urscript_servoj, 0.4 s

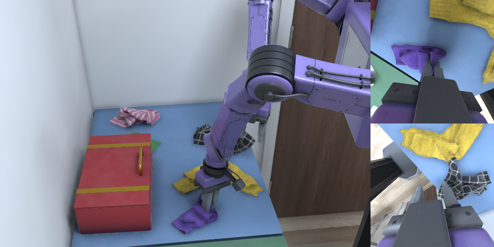R joints 121 18 36 125 -73 -46 28, 354 -106 119, 0 -1 -100, 96 -28 0, 48. L joints 108 2 25 95 -67 -35 35, 475 124 28, 11 9 -99, -77 -62 -14, 9. Torso joints 825. Base. Camera 435 950 890, 10 -82 -57, -99 -11 -2
servoj([2.1097, 0.3148, 0.6274, 2.1785, -1.2682, -0.8081, 0.4882]) # right
rq_move(124) # right
servoj([1.8826, 0.0358, 0.4279, 1.6580, -1.1651, -0.6192, 0.6079]) # left
rq_move(229) # left
set_torso([0.825])
set_base([0.000, 0.000, 0.0000])

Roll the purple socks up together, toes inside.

servoj([1.8976, 0.1356, 0.5100, 1.6837, -1.0185, -0.6890, 0.5098]) # left
rq_move(233) # left
set_base([0.000, 0.000, 0.0005])
